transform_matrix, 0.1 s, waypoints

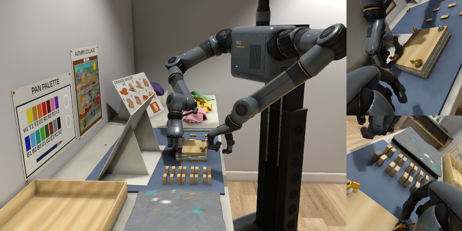R 517 23 52, 1 -1 -100, 56 83 0, 12, tips 17 25 108, 25 63 109, 6 45 67, -13 42 59. L 432 202 85, 1 0 -100, -47 88 0, 10, tips 17 -28 107, 26 -65 109, 6 -44 75, -13 -41 66. Base. Camera 1155 1179 557, -46 -85 -26, -88 48 -2
right matrix: -0.827 0.562 0.005 0.517 0.562 0.827 -0.006 0.023 -0.008 -0.002 -1.000 0.052; gripper: 0.012; thumb: 0.017 0.025 0.108; index: 0.025 0.063 0.109; middle: 0.006 0.045 0.067; ring: -0.013 0.042 0.059
left matrix: -0.882 -0.471 0.009 0.432 -0.471 0.882 0.004 0.202 -0.010 -0.001 -1.000 0.085; gripper: 0.010; thumb: 0.017 -0.028 0.107; index: 0.026 -0.065 0.109; middle: 0.006 -0.044 0.075; ring: -0.013 -0.041 0.066
base: 0.000 0.000 0.000

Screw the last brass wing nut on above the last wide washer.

right matrix: -0.827 0.562 0.005 0.516 0.562 0.827 -0.006 0.023 -0.008 -0.002 -1.000 0.052; gripper: 0.015; thumb: 0.018 0.025 0.108; index: 0.026 0.067 0.109; middle: 0.006 0.045 0.071; ring: -0.013 0.041 0.063
left matrix: -0.882 -0.471 0.009 0.431 -0.471 0.882 0.004 0.201 -0.010 -0.001 -1.000 0.085; gripper: 0.011; index: 0.025 -0.065 0.109; middle: 0.006 -0.044 0.073; ring: -0.013 -0.040 0.066
base: 0.000 0.000 0.001
